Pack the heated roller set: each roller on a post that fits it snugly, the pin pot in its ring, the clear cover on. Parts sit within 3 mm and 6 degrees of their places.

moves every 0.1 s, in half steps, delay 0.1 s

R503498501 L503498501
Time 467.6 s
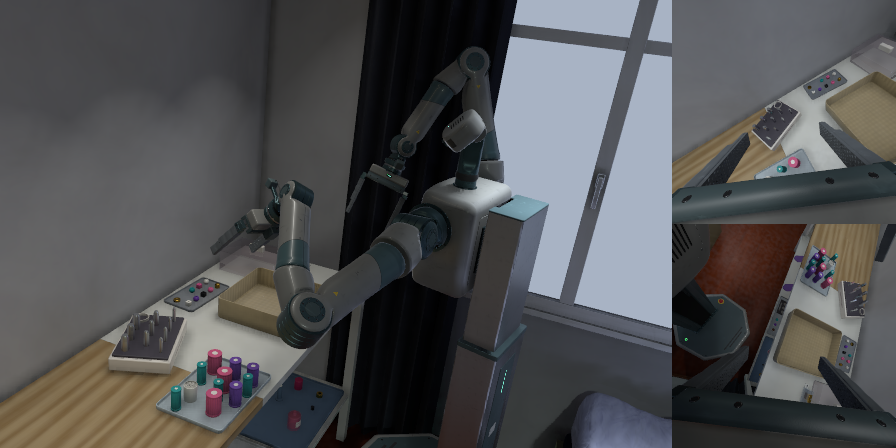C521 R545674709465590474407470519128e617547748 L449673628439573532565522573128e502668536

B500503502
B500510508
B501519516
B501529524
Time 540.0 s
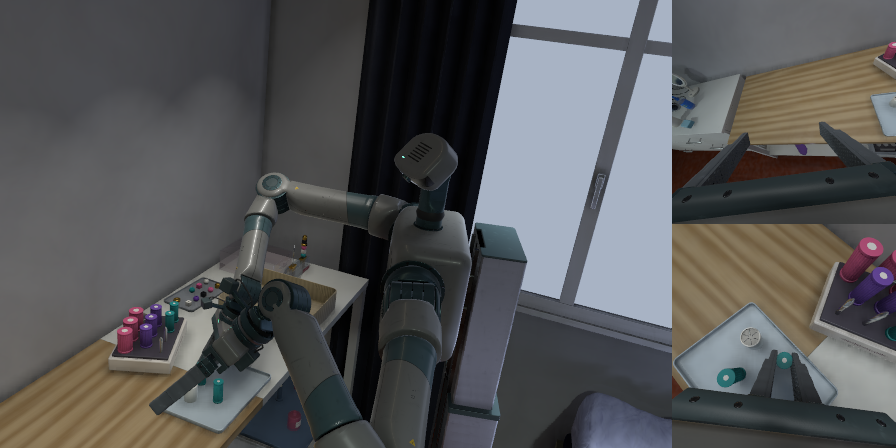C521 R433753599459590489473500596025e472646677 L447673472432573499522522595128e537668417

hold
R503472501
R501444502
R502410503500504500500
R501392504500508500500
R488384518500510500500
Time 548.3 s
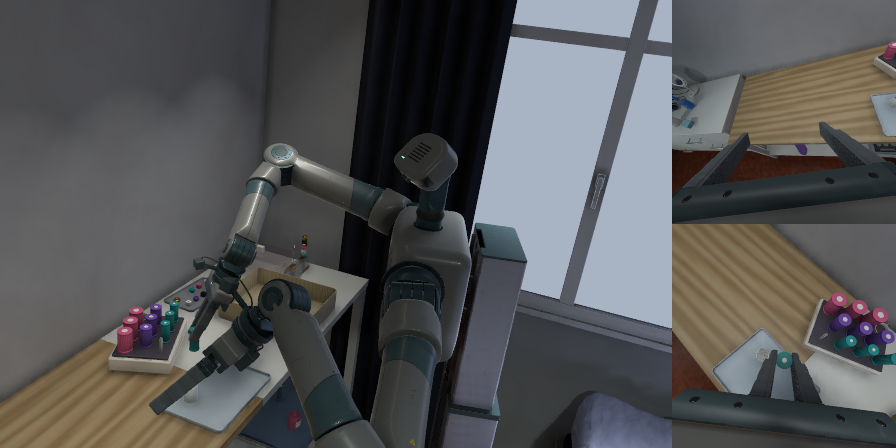C521 R427723596459591488474501596025e475624677 L447673473432573499522522595128e537668417

R398484577501516502500e507502517
R399488576499516503500e502508511
R412496566499514503500e499514506
R430502554e497518502
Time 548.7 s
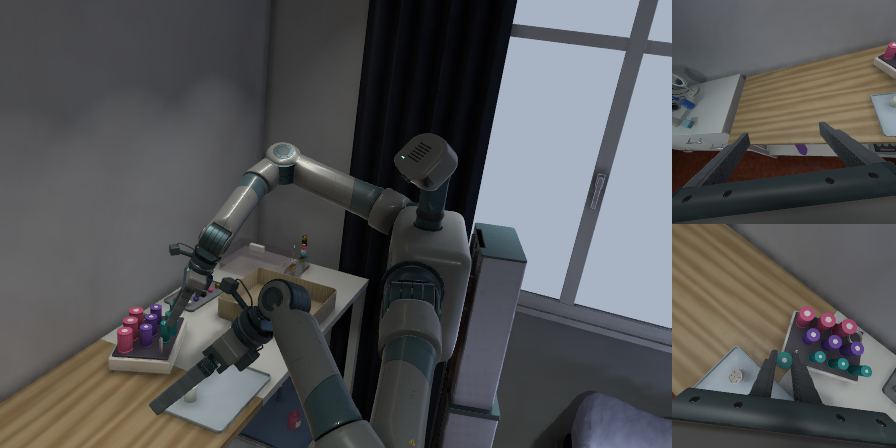C521 R409721609458591492483500599025e477624680 L447673472432573499522522595128e537668417

R457504533
R481502518501502502500
hold
hold
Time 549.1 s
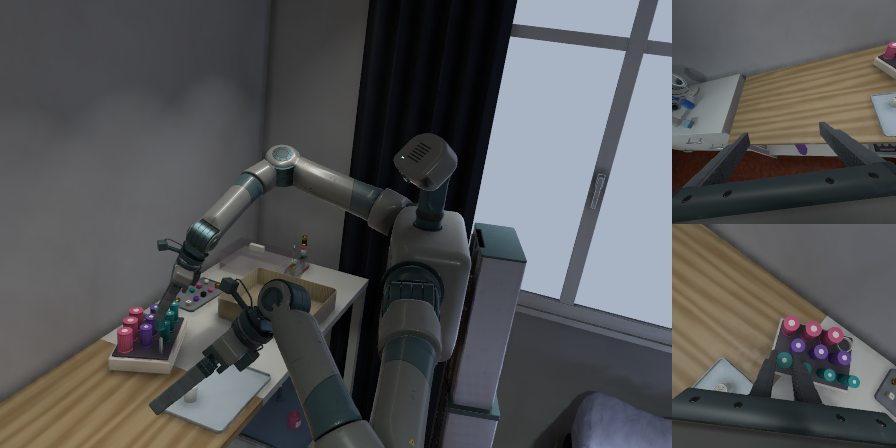C521 R401722614457590494486500599025e476626681 L446673473432573499522522595128e537668417

hold
hold
R504522499
R506548498
R507570500
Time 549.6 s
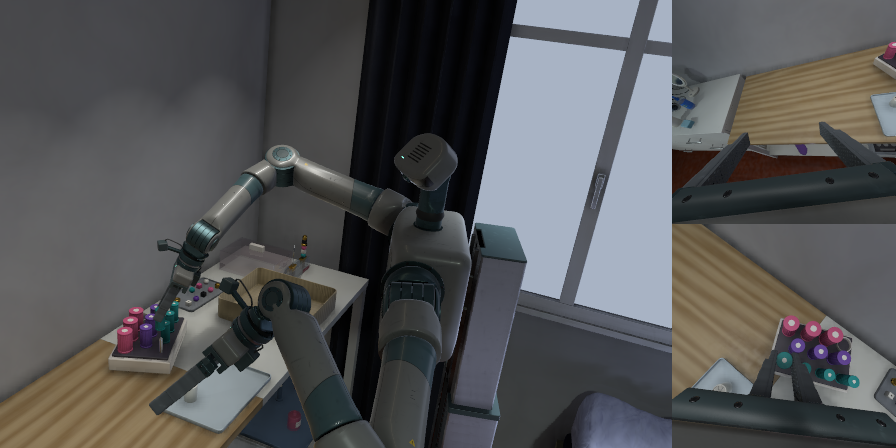C521 R401722614457590494486500599025e476626681 L447673472432573499522522595128e537668417

R504574499
R504574502
R503566501
R503546501
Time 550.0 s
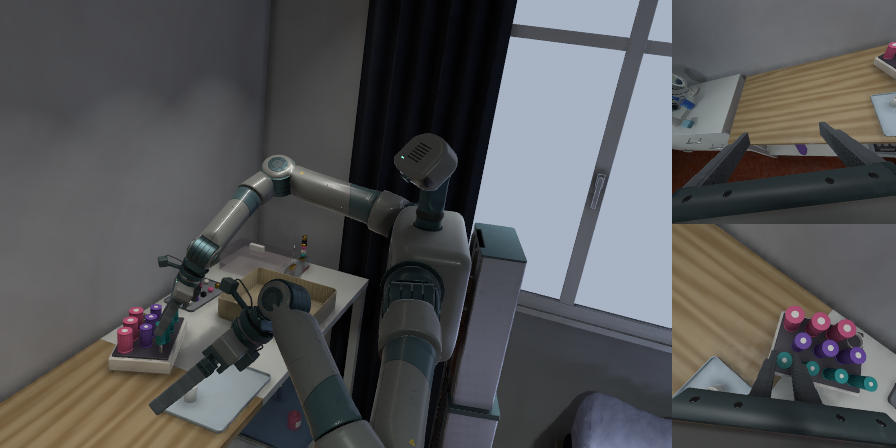C521 R402735614457590494486500599025e474634680 L446673472432573499522522595128e537668417

R503526501500500500510
hold
hold
hold
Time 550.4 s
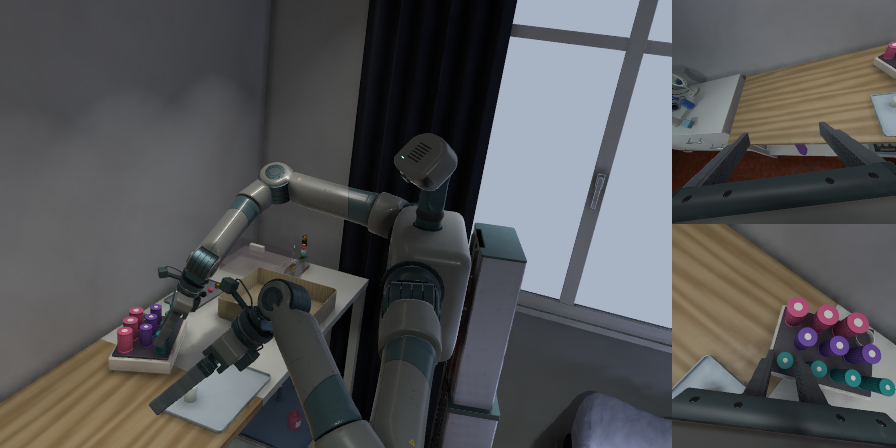C521 R402741614457590494486500599035e473639679 L447673473432573499522522595128e537668417

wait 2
R502472503e502480499
R503444501e506464506
R503410501498496501500e511440509
R509394492498492501503
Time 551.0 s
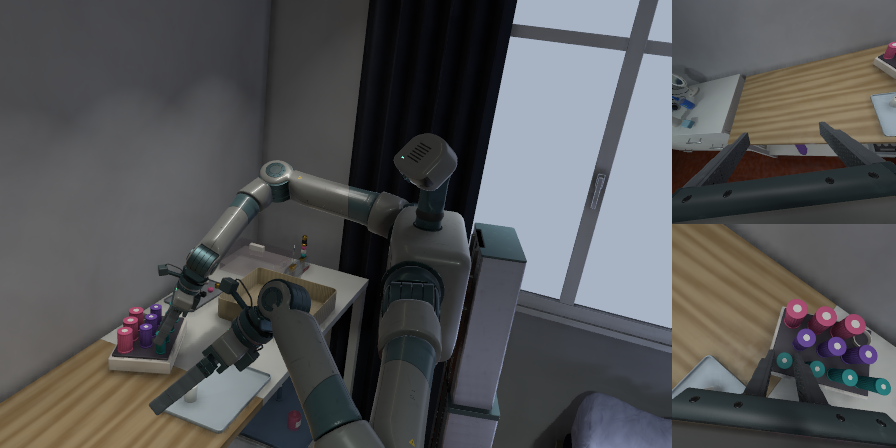C521 R402738614457590494486500599035e474636679 L446673472432573499522522595128e537668417

R528400470498488501500
R550422445498488501503
R568460426500486500500
R577490413500486500500
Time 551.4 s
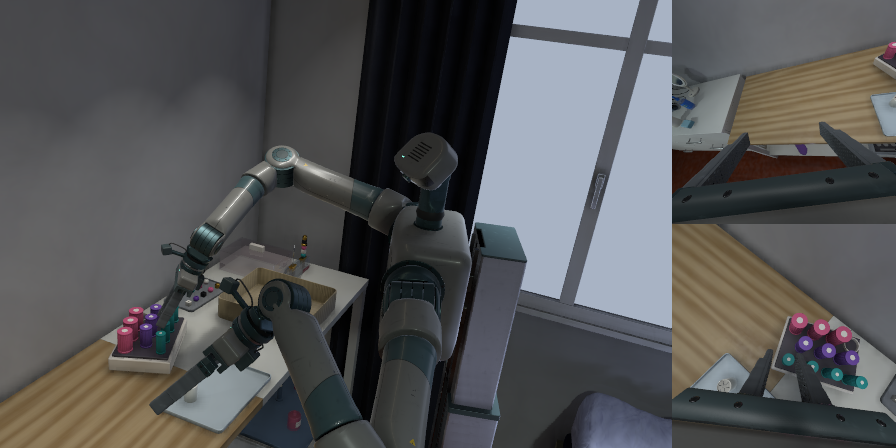C521 R405722610457590491480500598041e476625681 L447673473432573499522522595128e537668417

R581518408500486500500
R581534408498486501505e477516448
R578550412498488501500
R572564421498486501503
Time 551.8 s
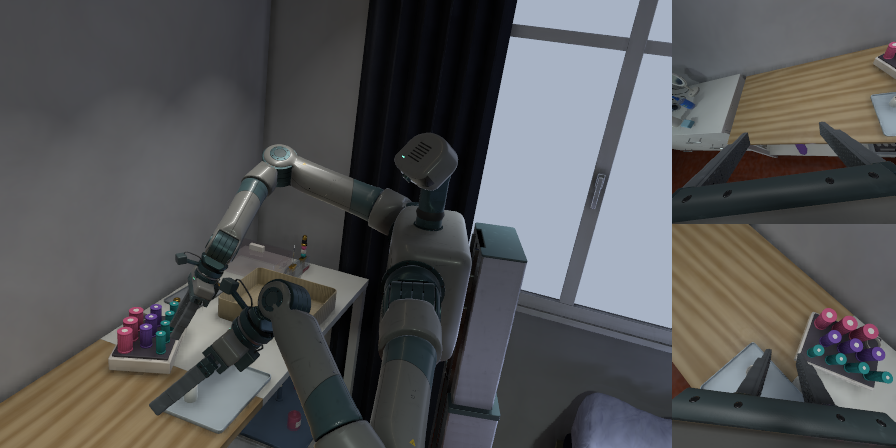C521 R418723594457590488473500596046e474624674 L447673472432573499522522595128e537668417

R559584437499486503500
R542596455499486503500
R527592475
R514576488498494501500
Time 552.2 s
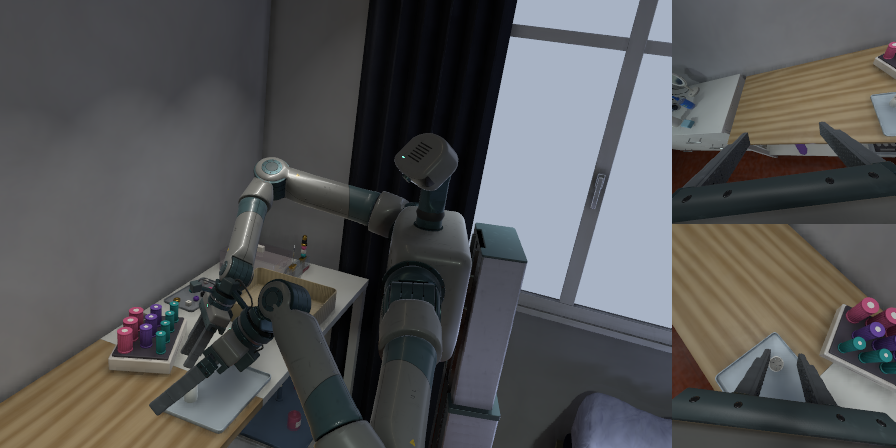C521 R428736583458589484465500594049e470634666 L447673472432573499522522595128e537668417

R506546498
hold
R503504501
hold
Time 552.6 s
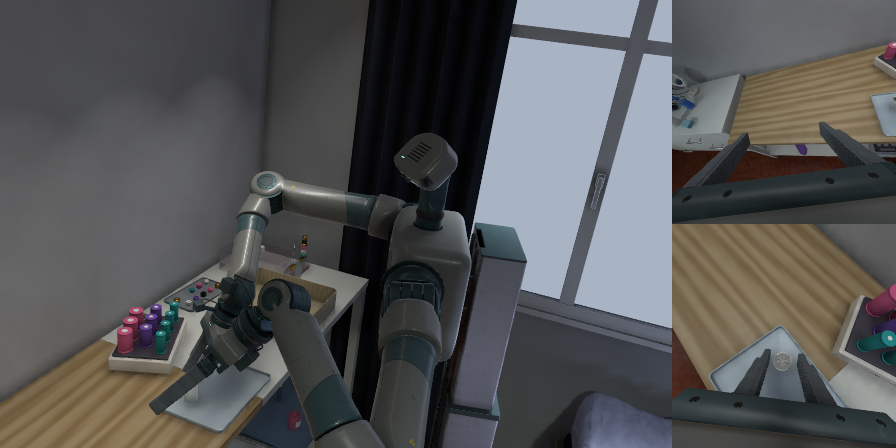C521 R430746581458589483463500593049e469642665 L446673473432573499522522595128e537668417

hold
hold
R500518500
R500536500
R500550500
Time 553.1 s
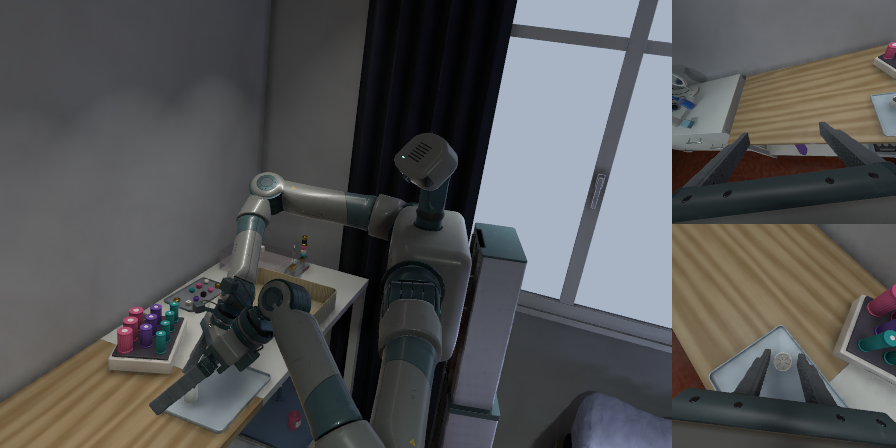C521 R430748581458589483463500593049e469643665 L447673472432573499522522595128e537668417

R500546500
R501532502
hold
hold
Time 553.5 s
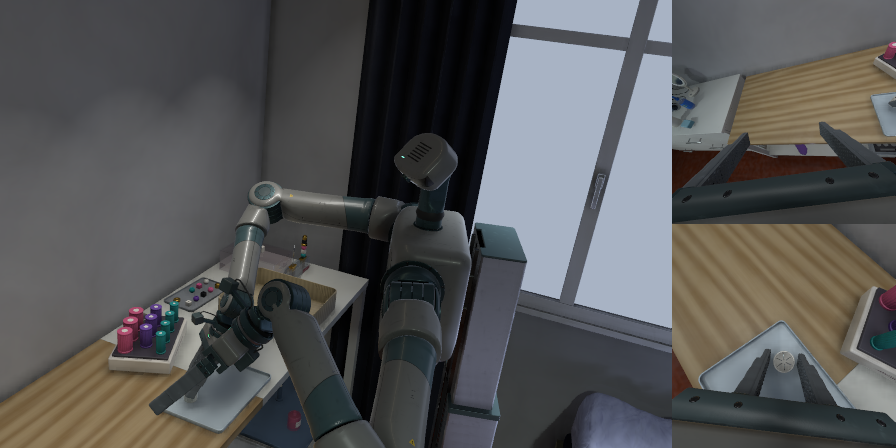C521 R429755581458589483463500593049e468649663 L446673472432573499522522595128e537668417

R503498501500500500460
R503498501500500500460
R501498502500500500460
hold
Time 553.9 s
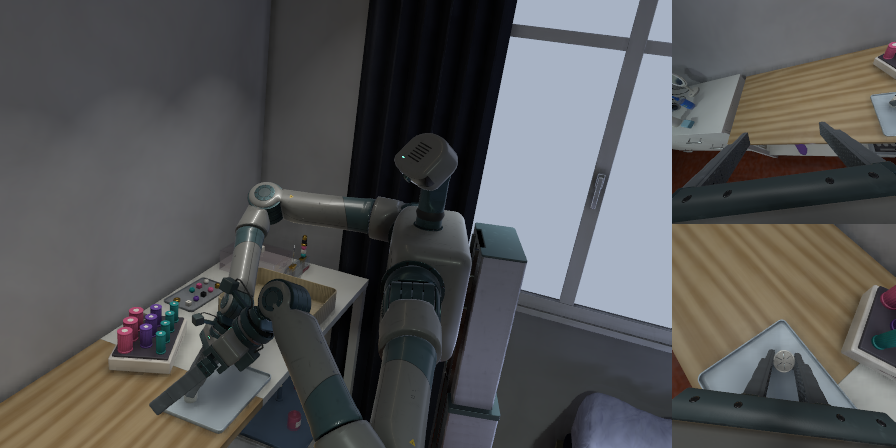C521 R430755581458589483463500593035e468650663 L447673472432573499522522595128e537668417

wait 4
R503470501
R503438501
R501400502500502500500
R500382507500506500500
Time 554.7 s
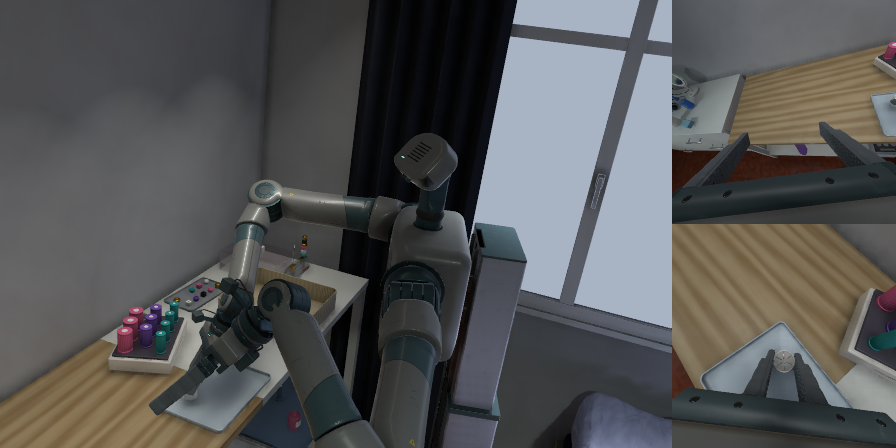C521 R429752581458589483463500593035e468647664 L446673472432573499522522595128e537668417

R487378523500510500500
R470388549502514499500
R450412574502514499500
R437434592500514500500
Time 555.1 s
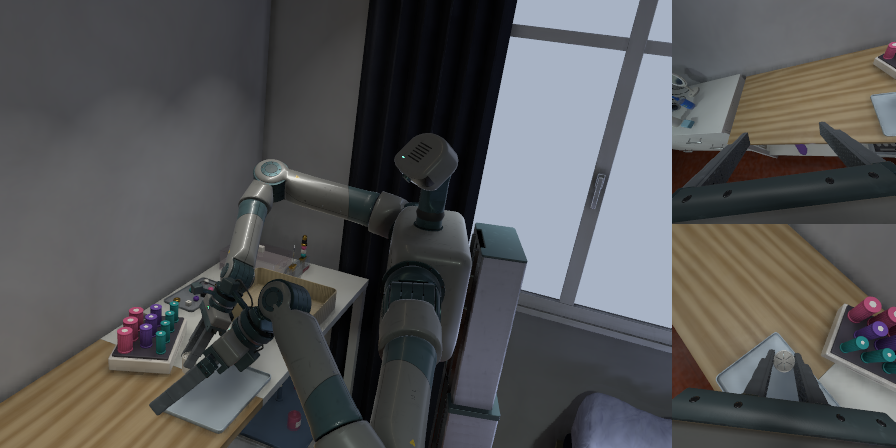C521 R427732584457589485467500594035e470632668 L447673472432573499522522595128e537668417

R428458605500514500500e527470559
R424470613500514500500e526482557
R424478613500514500500e524492554
R424480613501514502500e521496546
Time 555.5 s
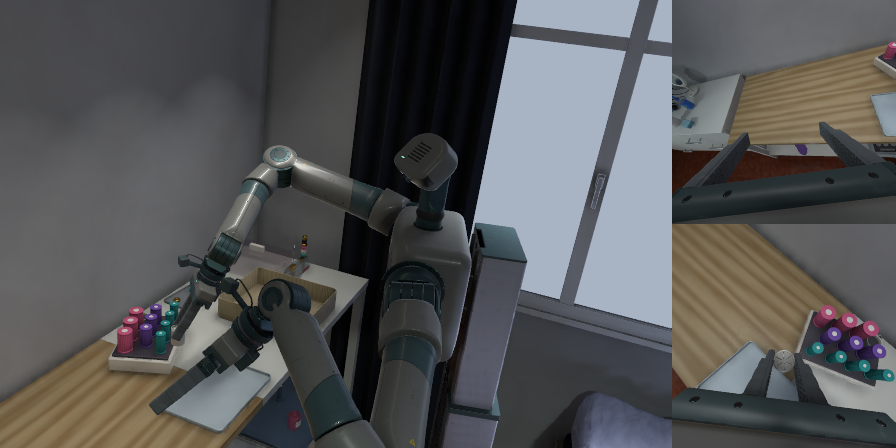C521 R415723600456589489475500597035e475625678 L447673473432573499522522595128e537668417

R424482613501516502500
R422482614501516502500
R422480614501516502500
R422482614499514503500
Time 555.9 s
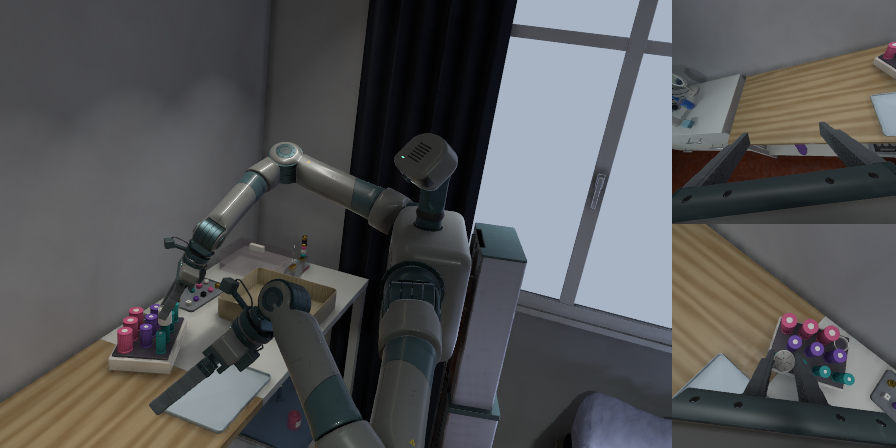C521 R402721619455589493484500599035e479624686 L447673472432573499522522595128e537668417

R424482613499514503500
R424486613500514500500
R424494613500514500500e496528505
R426504609501514502500e492534498
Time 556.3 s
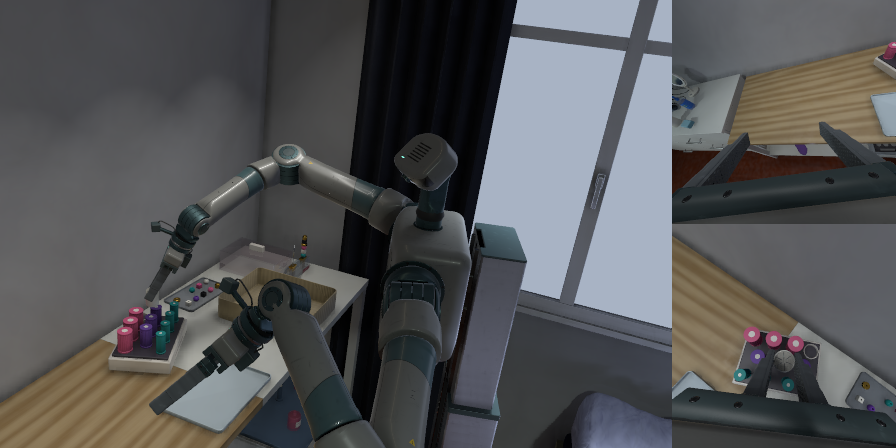C521 R388718638455589496492500600035e481627691 L447673473432573499522522595128e537668417

R440524587501512502500e488544493
R458540564e485548488
R478534536501506502500
R492520517
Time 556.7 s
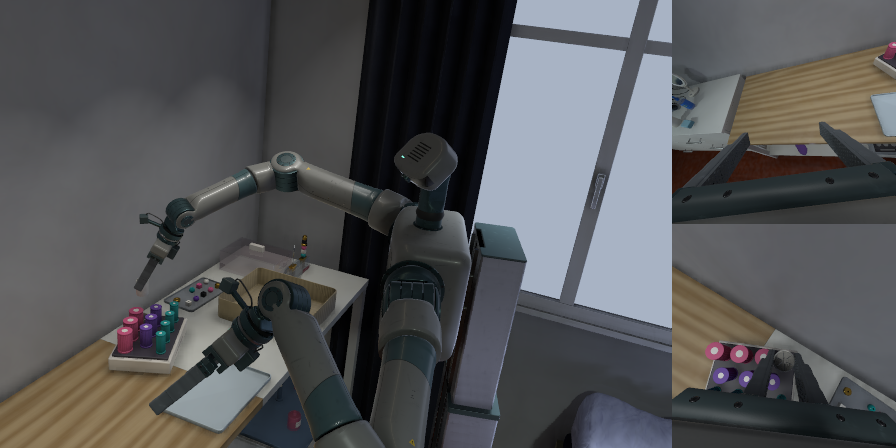C521 R377721654455589499499500600035e480634691 L446673473432573499522522595128e537669417

hold
hold
R503498501
hold
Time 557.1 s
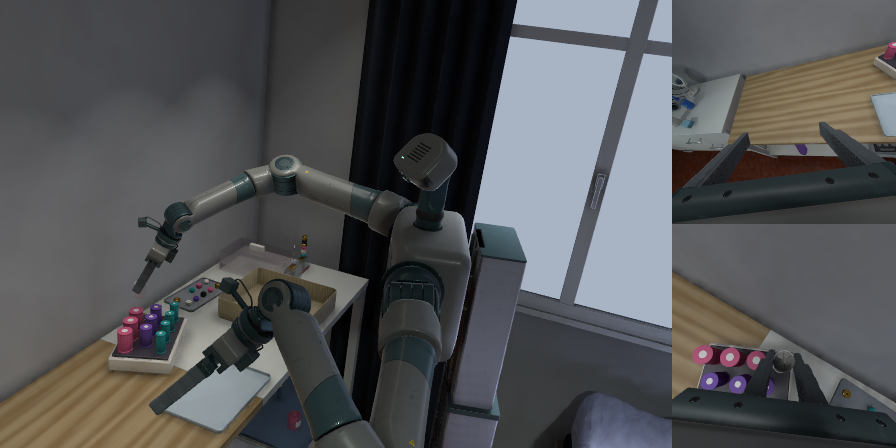C521 R376724656454589501500499600035e479635690 L447673472432573499522522595128e537669417

R501514502498498501500
R501542502
R502568503
R502582503498500501500e488552486
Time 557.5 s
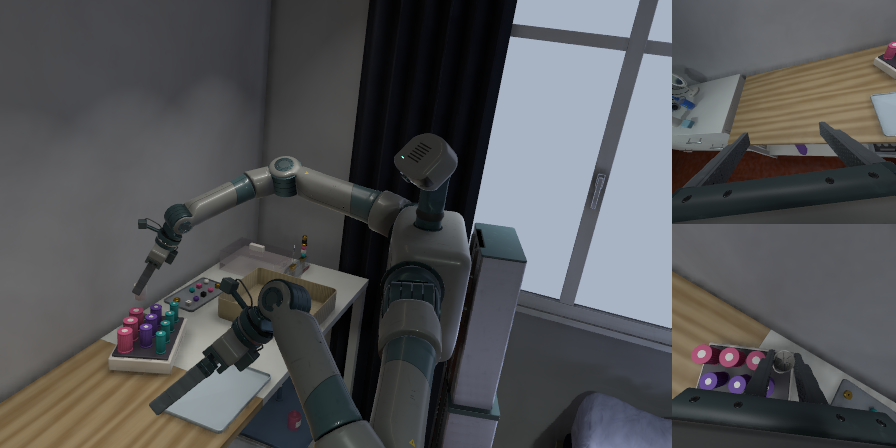C521 R375726656454589500500500600035e479637690 L447673472432573499522522595128e537668417

R503580501
R503566501
R504546499
R504526502
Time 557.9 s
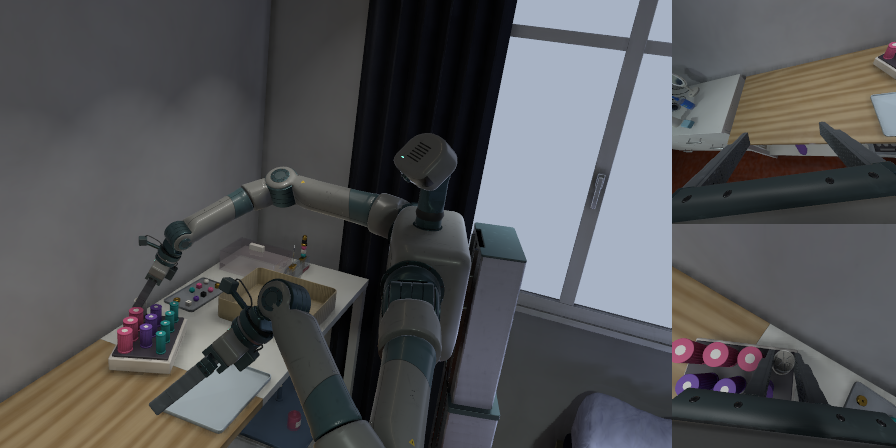C521 R375740656454589499499500600035e478645689 L446673473432573499522522595128e537668417

R501512502500500500510
R501504502500500500508
hold
hold
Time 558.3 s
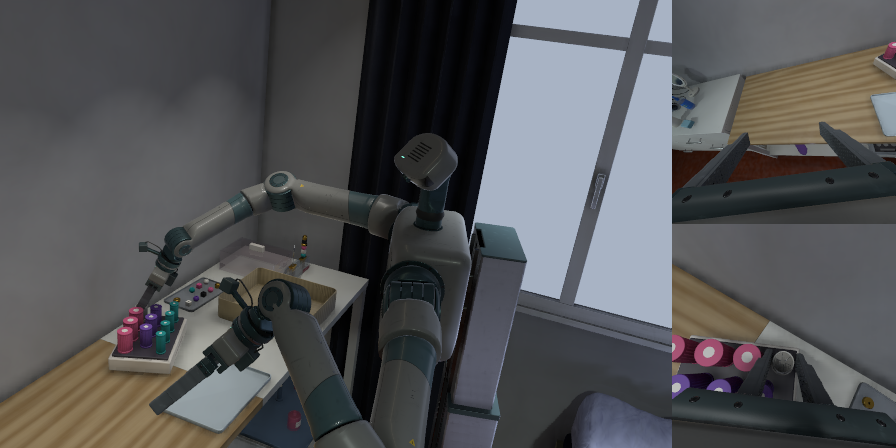C521 R375744656454589499500500600043e477648688 L447673473432573499522522595128e537668417

hold
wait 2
R503470501
R505440504500502500500
R510410519500512500500e509440513
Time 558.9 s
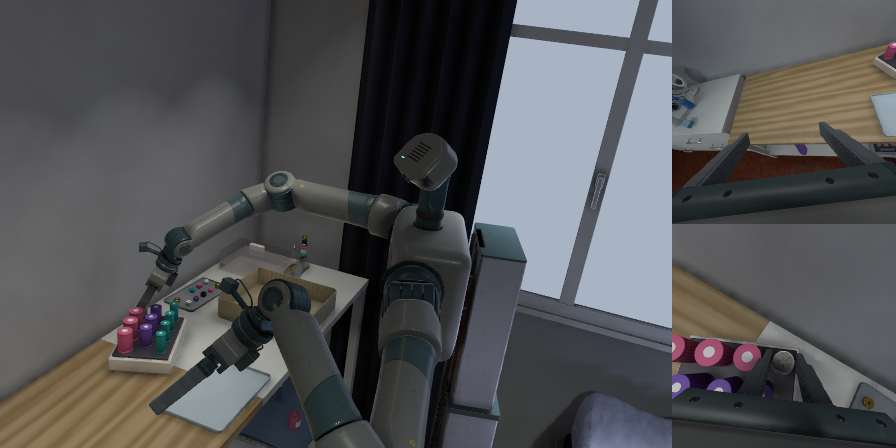C521 R375743656454589499500500600043e477647688 L446673472432573499522522595128e537668417

R521400539500524500503
R537414567500536500500
R551436591500544500505
R559462607500546500500
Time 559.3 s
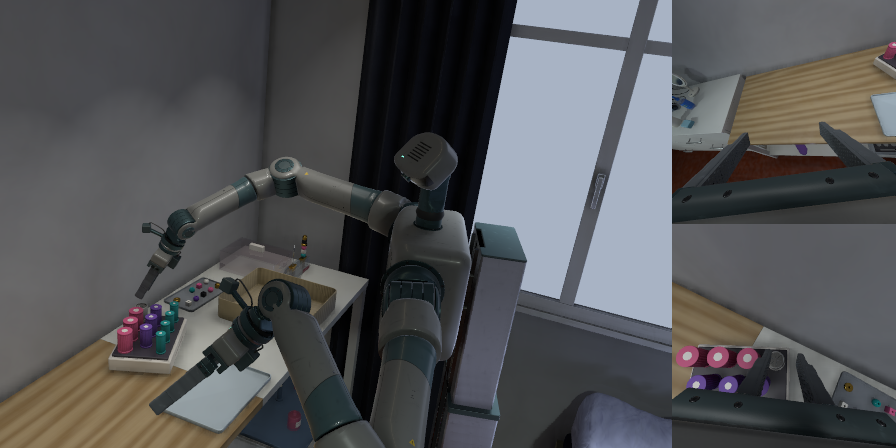C521 R378728661454589505511500599046e480636693 L447673472432573499522522595128e537668417

R563480617500548500504e541488559
R564490618500546500500e545500561
R566494617500546500500
R566494617502546499500
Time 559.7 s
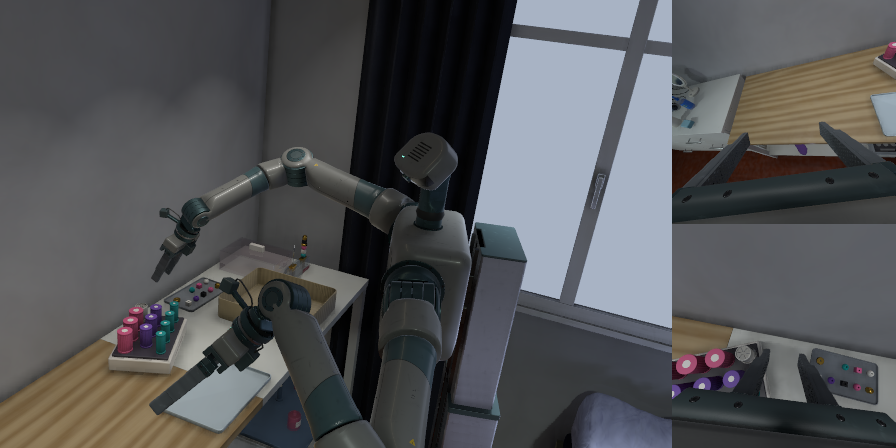C521 R388723680457589517537501593052e488632703 L447673473432573499522522595128e537669417

R568496618502548499506
R567498616502548499500
R568498618500548500500e544514548
R567498616500546500500e545516547
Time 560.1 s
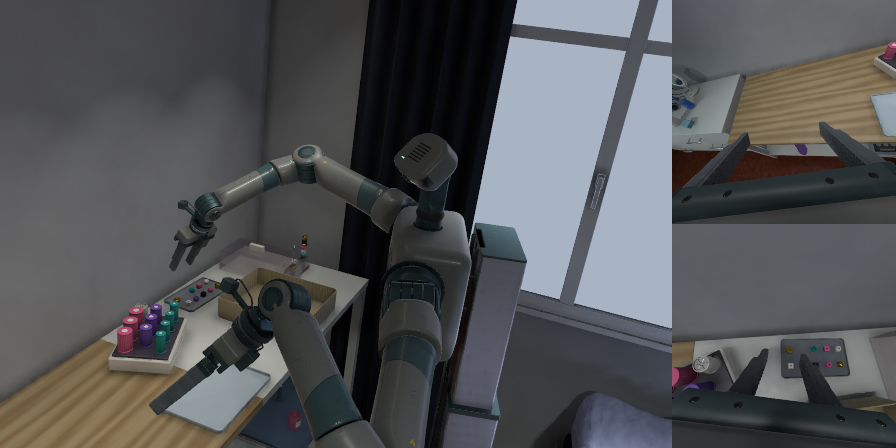C521 R399723699463589528561500579058e496631713 L447673472432573499522522595128e537669417

R568498618500548500506
R570498617502546499500
R569498615502548499503
R569496615502546499500
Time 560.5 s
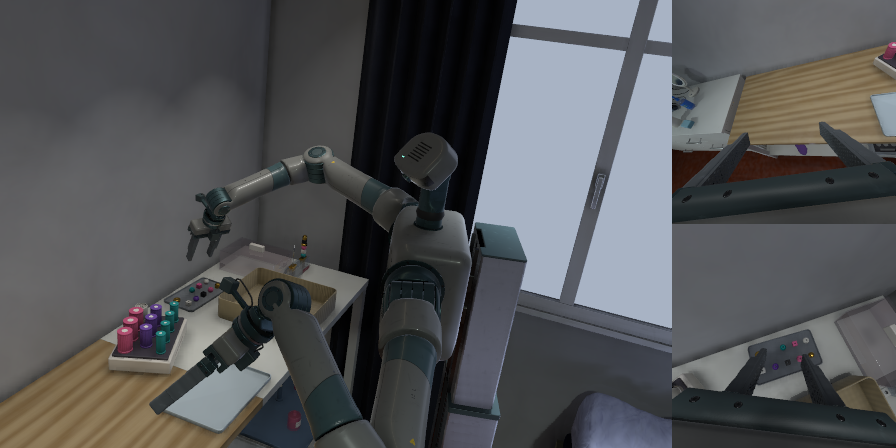C521 R410722719472589537581501559064e504633721 L447673473432573499522522595128e537669417

R569496615502548499503e533502524
R571496614502546499500e529502522
R570496612502546499503e528506520
R570496612500546500500e528508520
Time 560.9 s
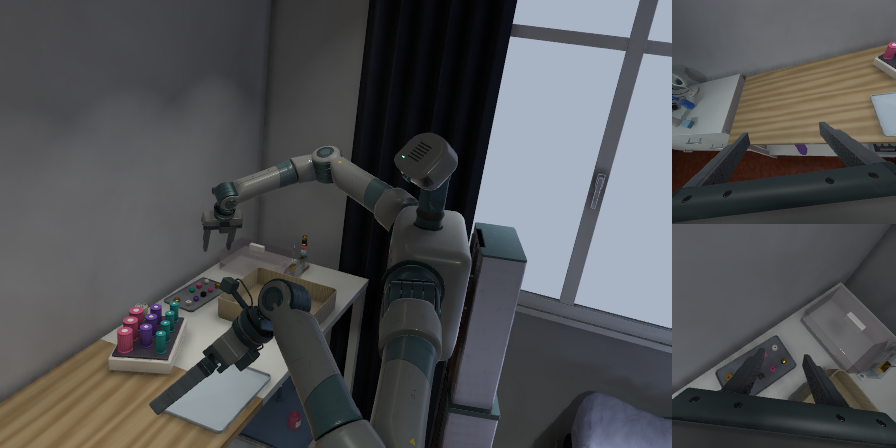C521 R421722739484589544594500535070e511634726 L447673473432573499522522595128e537669417

R570496612500548500503e523510516
R570496612503548501500e523518516
R570498609503548501503e520528516
R570500609503546501500
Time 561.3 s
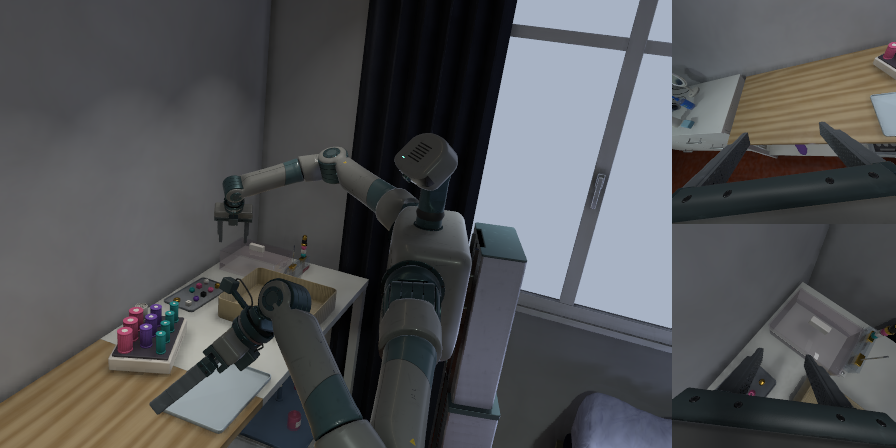C521 R432722758496589546600500508076e516636730 L447673473432573499522522595128e537669417

R570504609502546499503
R569514608502546499500
R566528600502546499500
R552546578503538501500
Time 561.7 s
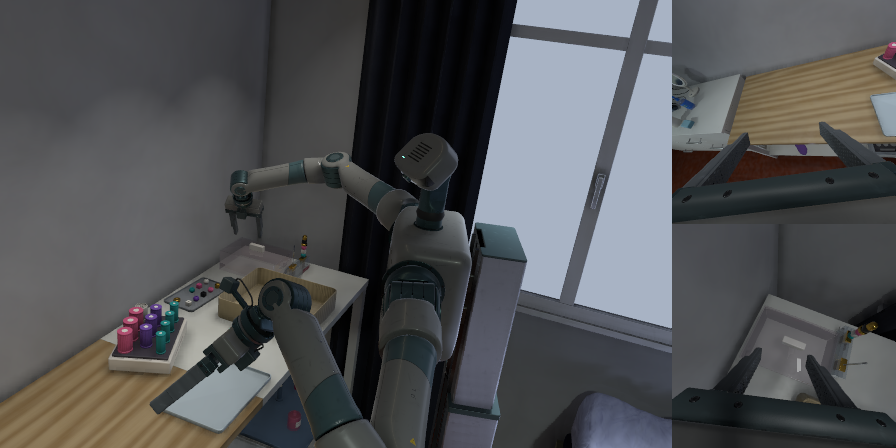C521 R444723776509588546598500481082e519640732 L447673473432573499522522595128e537668417

R537554552503528501500
R520544527
R509522511
hold
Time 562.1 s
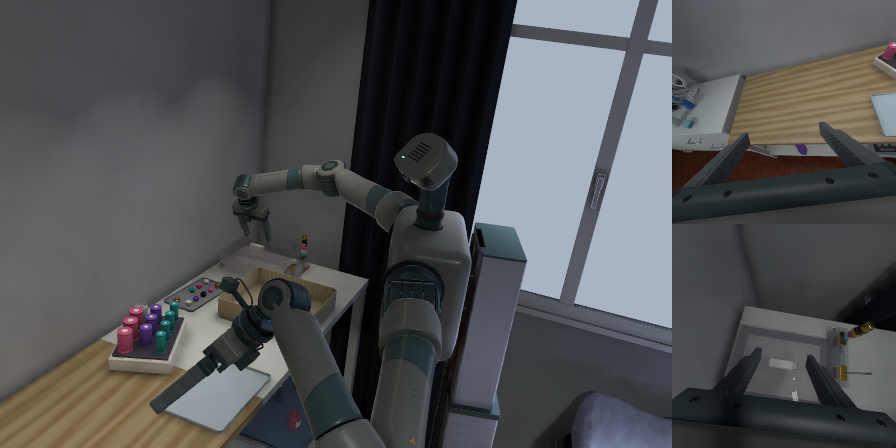C521 R451731787518588544593500462082e516647730 L447673473432573499522522595128e537668417

hold
R502498499500500500500
hold
R502508496
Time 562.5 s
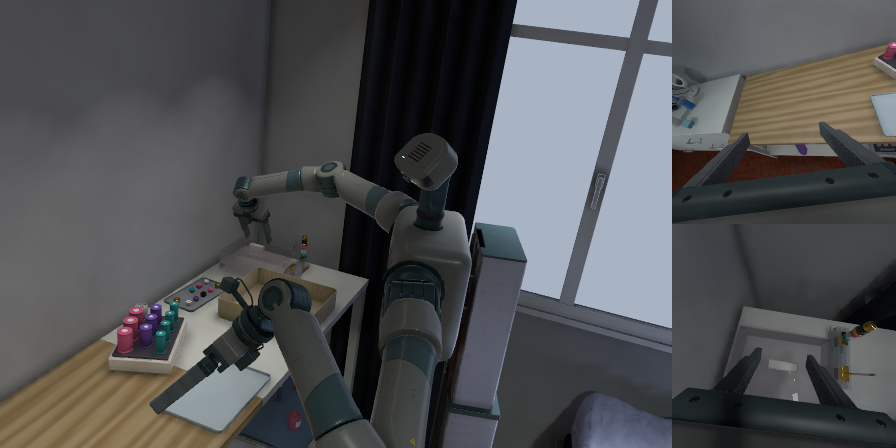C521 R451732788518588544593500462082e516648730 L447673473432573499522522595128e537668417

R502526492498500501500
R502542489
R503550491e483520489
R502540496e483518489
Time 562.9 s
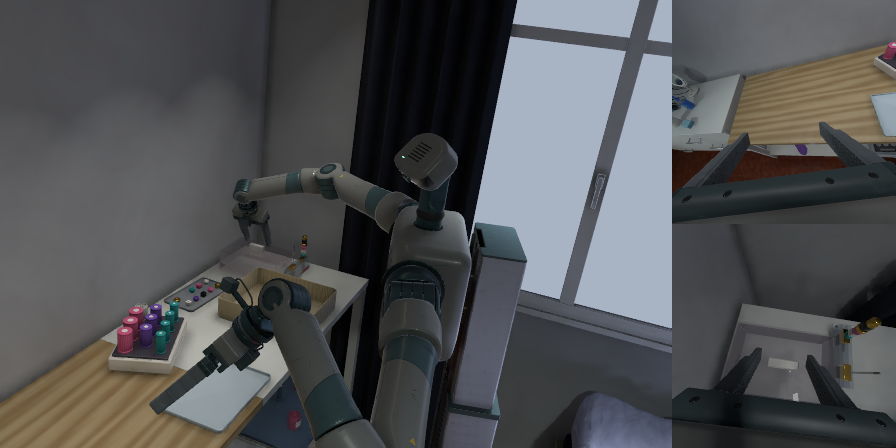C521 R451736787518588543592500462082e515650730 L447673473432573499522522595128e537668417

R502522499
R502508499
hold
R503498498500500500460
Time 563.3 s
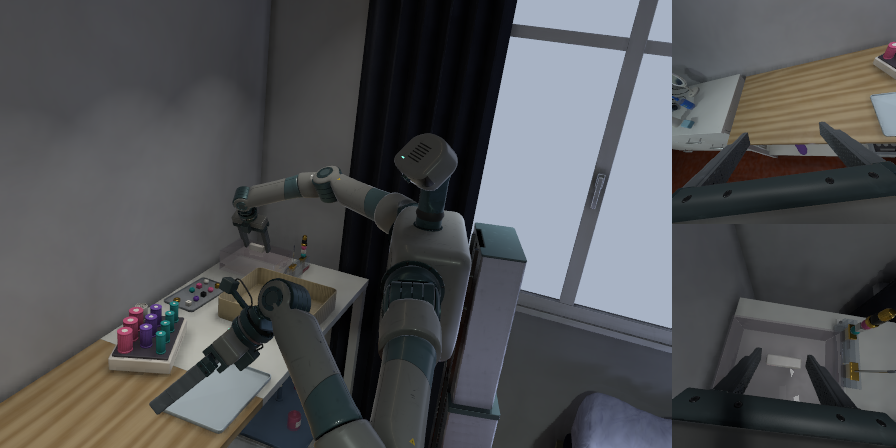C521 R451741786518588543592500462082e514652729 L447673473432573499522522595128e537668417

R503498501500500500460
R502498499500500500460
R502498499500500500460
R502498499500500500490
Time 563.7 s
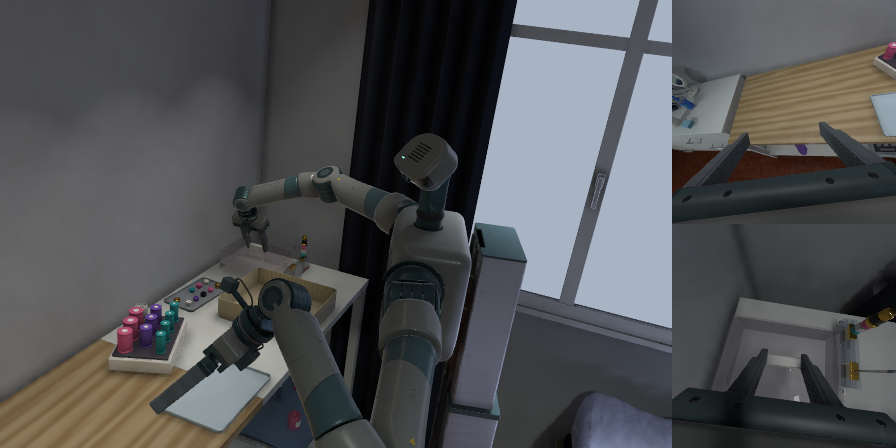C521 R451741786518588543593500462060e514652729 L447673473432573499522522595128e537668417

R502498499500500500490
R502498499500500500490
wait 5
R503470501
R503438501
R503400501
R503376493500498500500
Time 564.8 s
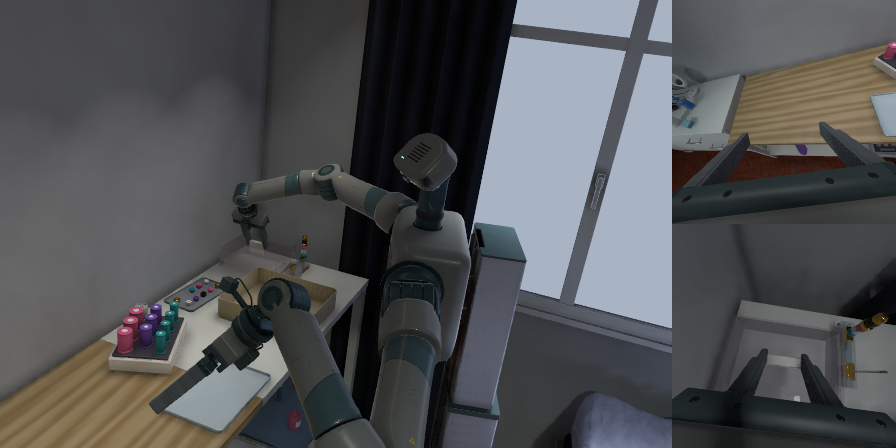C521 R451736787518588543593500462060e515650729 L446673473432573499522522595128e537668417

R496370476500486500500
R488380453500470500500e545434521
R482406423500460500500e549440520
R478434397500456500500e542454516
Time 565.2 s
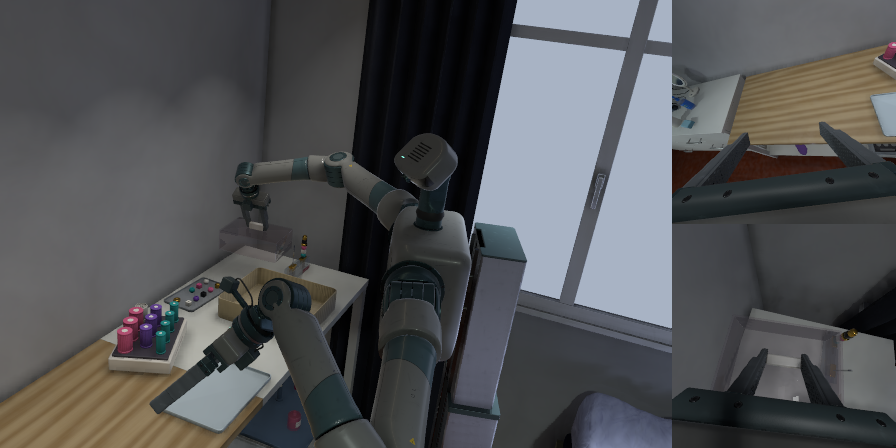C521 R450716782513588545596500472060e521639733 L447673473432573499522522595128e537668417

R474460378500454500500e528470510
R470478368499454498500e514478503
R469488367499454498500
R468492365499454498500
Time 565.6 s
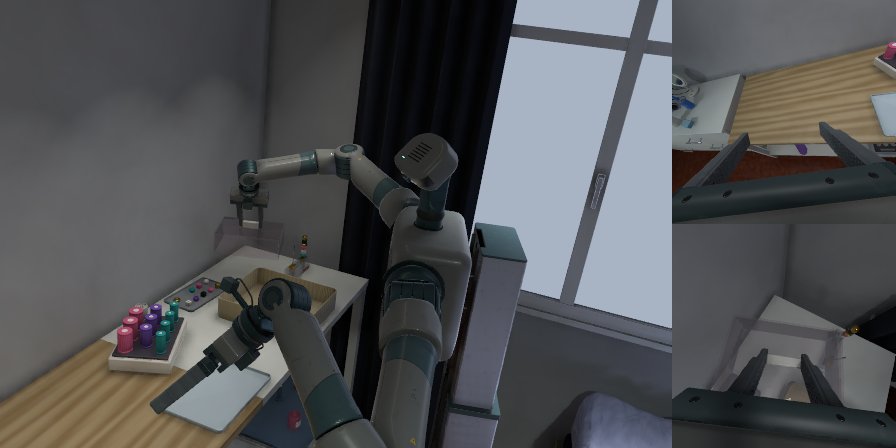C521 R445709762500588548600500499060e528633736 L447673473432573499522522595128e537668417

R467492366498452501500
R464492366498452501500e478490488
R461492365497452499500e469484482
R461492365499454498500e461484478
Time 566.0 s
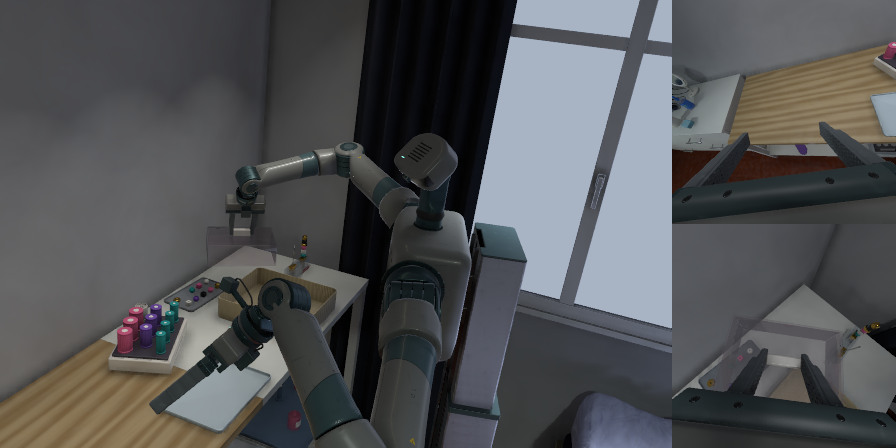C521 R439708740487588546596500527060e528631735 L447673473432573499522522595128e537668417

R459492366499454498500e457486475
R458492367500454500500e456488474
R453492368498454501500e450486468
R452492369498452501500e444488463
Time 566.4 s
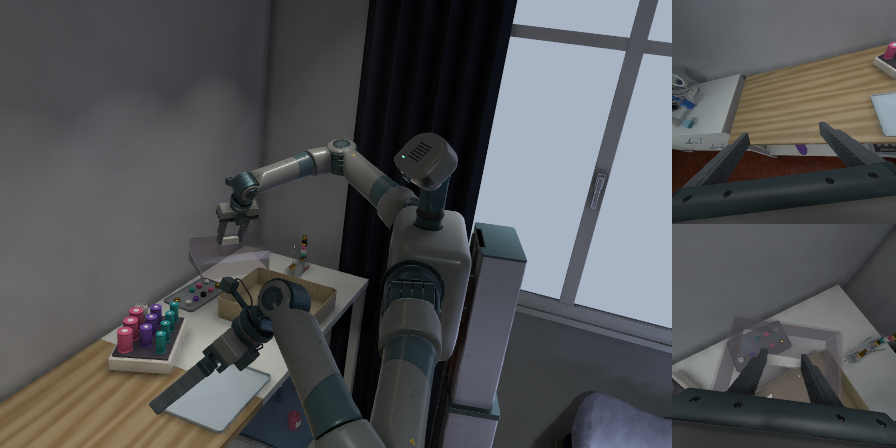C521 R432707717476588541586499552060e521628731 L446673473432573499522522595128e537668417

R449490368498452501500e442488459
R448490371500452500500e441492458
R444492372500454500500e437492453
R440492374498454501500e438492450
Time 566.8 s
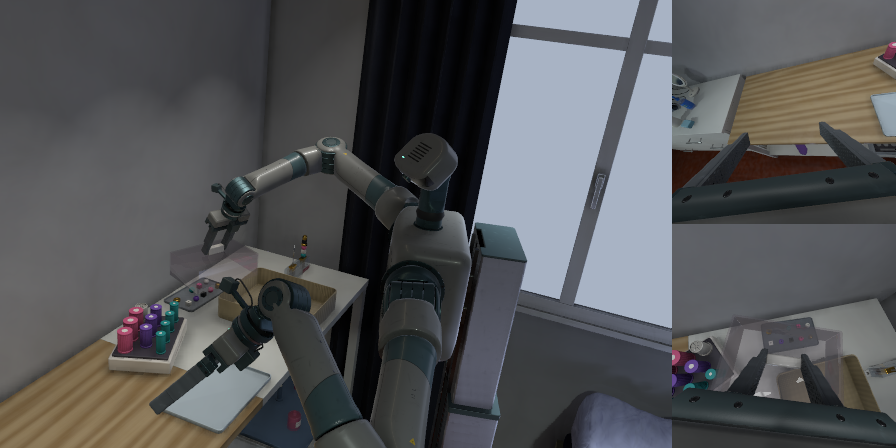C521 R423706695466588532568499573060e512626725 L447673473432573499522522595128e537668417

R436492374498454501500
R435490377498452501500
R434490378500452500500
R430490381500452500500
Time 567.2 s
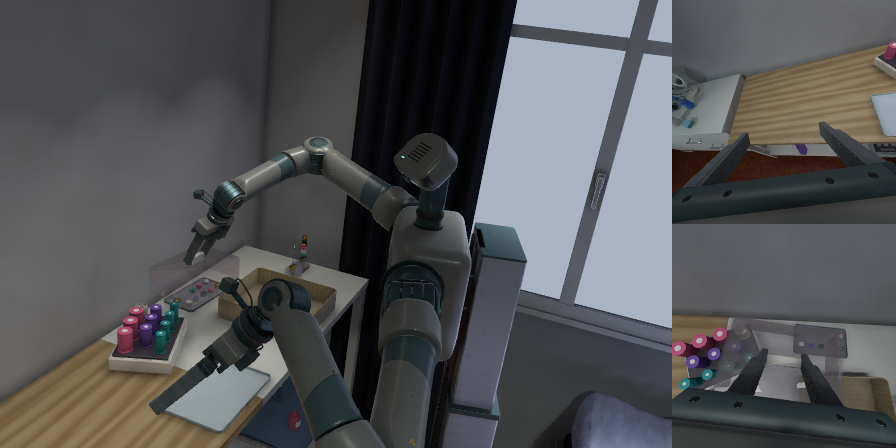C521 R411705674459588522545500589060e502625716 L446673473432573499522522595128e537668417

R430490381498454501500e440500434
R429492382498454501500
R429494382499454503500
R433500384499456503500
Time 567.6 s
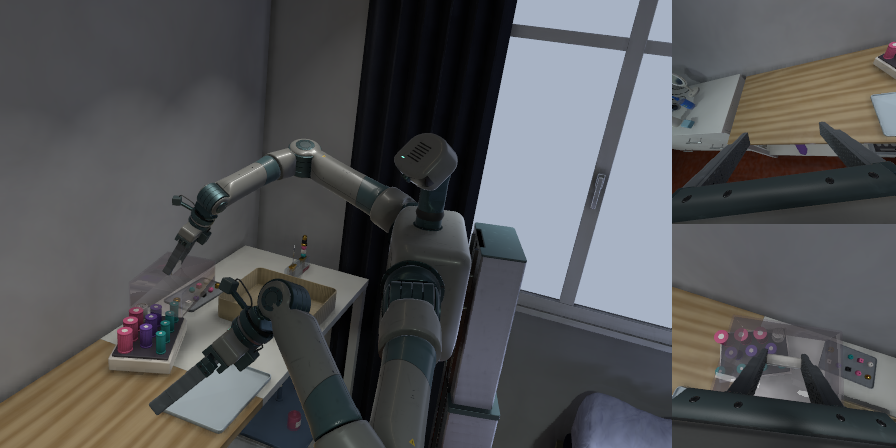C521 R399704653455589509519500598060e491625706 L446673473432573499522522595128e537668417

R444512401499464503500
R456520423498474501500
R475518454498484501500
hold
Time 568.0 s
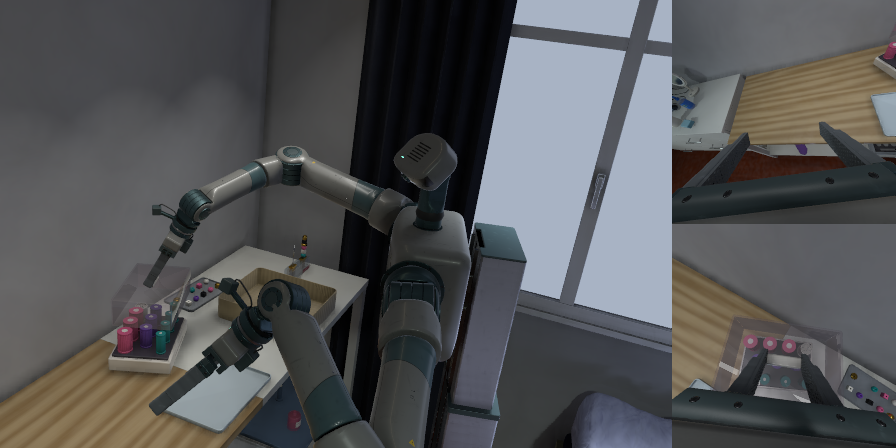C521 R389707636454589500499500600060e483629694 L446673472432573499522522595128e537668417

hold
R502496503
hold
hold
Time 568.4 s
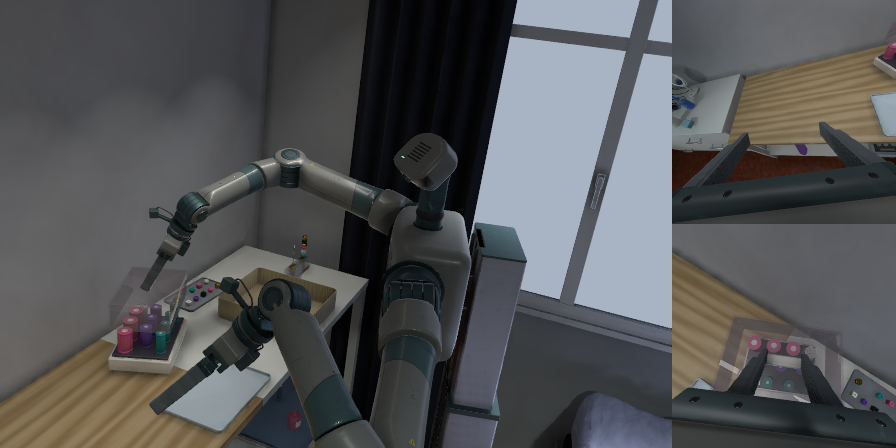C521 R388708635453588498497500600060e481630693 L447673473432573499522522595128e537668417

R501524502501502502500e494508492
R502550503
R502570503
R502574503
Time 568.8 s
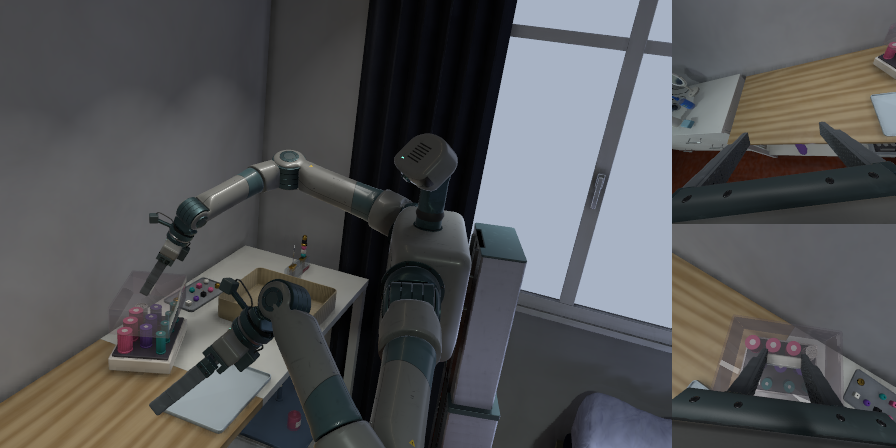C521 R388713635453588499497500600060e481632692 L447673472432573499522522595128e537669417

R502570503
R504564502500500500500
R504552499
R504540499
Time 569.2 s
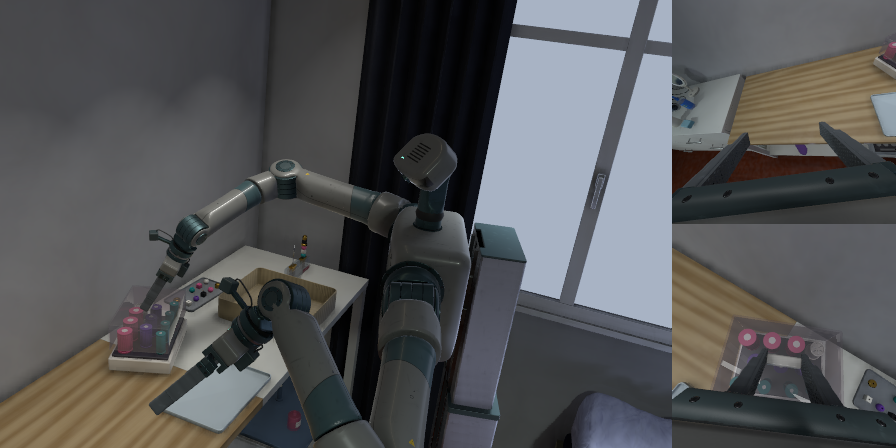C521 R388725635453588499498500600060e479639692 L446673473432573499522522595128e537668417

R503526501
R502516503500500500526
hold
hold
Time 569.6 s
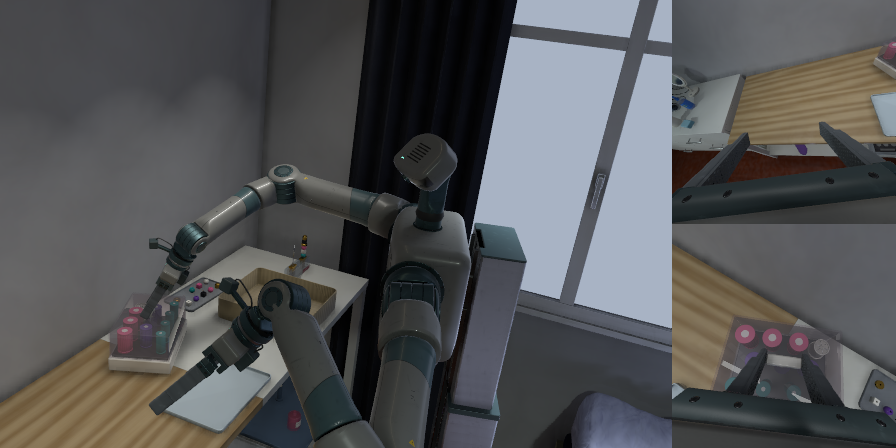C521 R388730635453588499497500600078e479643691 L447673472432573499522522595128e537669417

R504500502
hold
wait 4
R503476501
R504450502500500500508e503466501
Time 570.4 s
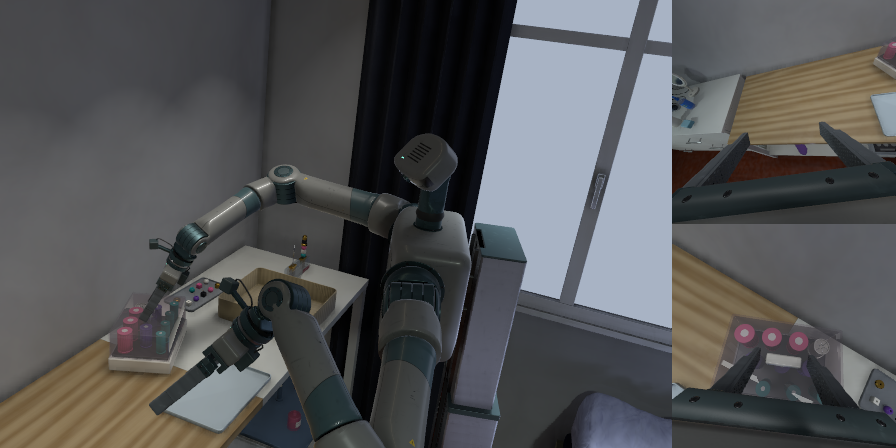C521 R388731635453588499497500600086e479643691 L447673472432573499522522595128e537668417

R513420501
R527404501500500500514
R553408501
R577420504500500500514
